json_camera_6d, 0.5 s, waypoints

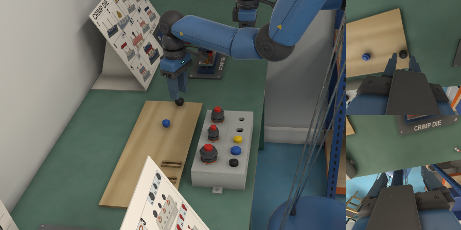R 235 -224 1609, 9 83 55, 21 -56 80, 94. L 17 -71 1563, 9 83 55, 57 -50 65, 35. Base. Camera 857, -8 -83 -55
{"right": {"position": [0.235, -0.224, 1.609], "rotation": [-0.975, -0.047, 0.219, 0.207, -0.559, 0.803], "gripper": 0.094}, "left": {"position": [0.017, -0.071, 1.563], "rotation": [-0.815, -0.262, 0.516, 0.572, -0.497, 0.652], "gripper": 0.035}, "base": [0.000, 0.000, 0.000]}

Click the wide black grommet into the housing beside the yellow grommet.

{"right": {"position": [0.235, -0.225, 1.609], "rotation": [-0.975, -0.047, 0.219, 0.207, -0.559, 0.803], "gripper": 0.094}, "left": {"position": [0.019, -0.050, 1.575], "rotation": [-0.816, -0.262, 0.516, 0.572, -0.497, 0.652], "gripper": 0.035}, "base": [0.000, 0.000, 0.000]}
